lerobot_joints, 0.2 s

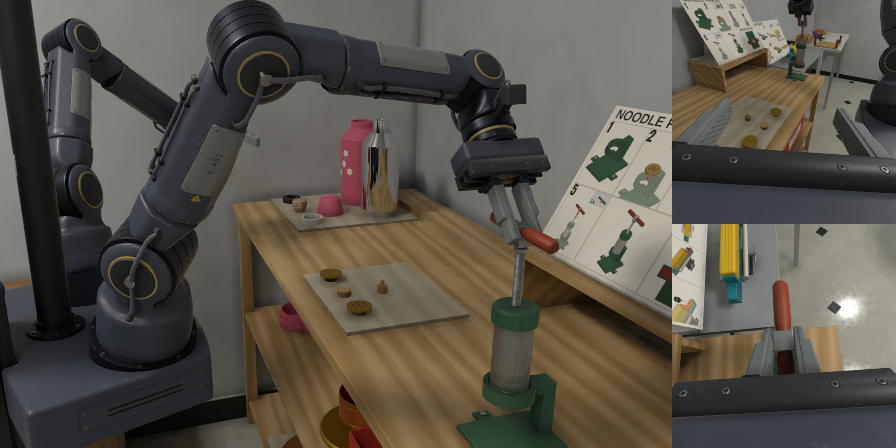R joints 45 18 32 79 110 -89 102, 386 -582 299, -23 -62 -75, -94 35 0, 20. L joints 41 23 15 97 51 91 51, 428 215 285, 7 -99 -13, -100 -6 -5, 110. Torso joints 464. Base. Camera -262 -1044 546, 59 75 -30, 79 -61 0
{"right_j1.pos": 45.0, "right_j2.pos": 17.7, "right_j3.pos": 31.7, "right_j4.pos": 78.6, "right_j5.pos": 110.2, "right_j6.pos": -89.2, "right_j7.pos": 102.2, "right_grip.pos": 18, "left_j1.pos": 40.6, "left_j2.pos": 23.3, "left_j3.pos": 15.3, "left_j4.pos": 97.5, "left_j5.pos": 50.6, "left_j6.pos": 91.0, "left_j7.pos": 50.5, "left_grip.pos": 100, "t1.pos": 463.9, "forward.pos": 0.0, "left.pos": 0.0, "turn_left.pos": 0.0}

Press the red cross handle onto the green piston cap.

{"right_j1.pos": 45.1, "right_j2.pos": 18.0, "right_j3.pos": 31.5, "right_j4.pos": 79.2, "right_j5.pos": 110.1, "right_j6.pos": -88.7, "right_j7.pos": 102.8, "right_grip.pos": 1, "left_j1.pos": 40.5, "left_j2.pos": 23.3, "left_j3.pos": 15.3, "left_j4.pos": 97.5, "left_j5.pos": 50.6, "left_j6.pos": 90.9, "left_j7.pos": 50.5, "left_grip.pos": 100, "t1.pos": 463.9, "forward.pos": 0.0, "left.pos": -0.1, "turn_left.pos": 0.0}
